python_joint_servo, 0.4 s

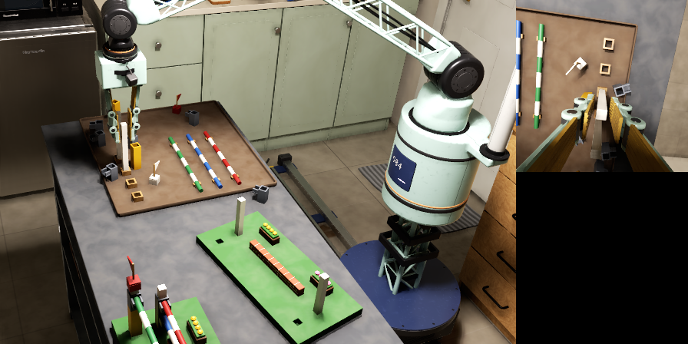R joints 10 55 59 0 66 -99, 1020 -172 149, 0 0 -100, 100 -1 0, 30. Torso joints 155. Base. Camera 1380 1344 1122, -38 -72 -58, -91 41 9
arm.servo_j([0.171, 0.959, 1.034, -0.003, 1.149, -1.733])
arm.gripper.move(0.030)
torso.move(0.155)
base.move(0.000, 0.000, 0.000)

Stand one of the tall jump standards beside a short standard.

arm.gripper.move(0.008)
